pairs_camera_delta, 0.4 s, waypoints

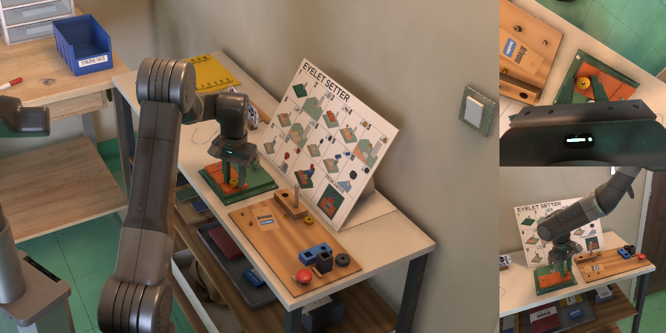R -41 36 1783, -1 80 59, -88 -28 38, 33. Base. Camera 1136, 0 -81 -59

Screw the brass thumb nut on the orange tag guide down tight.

position x=+0 y=+0 z=+0 rotation rx=+0.3 ry=-41.2 rz=-30.3 | base forward=+0 left=+0 turn_left=+0.0
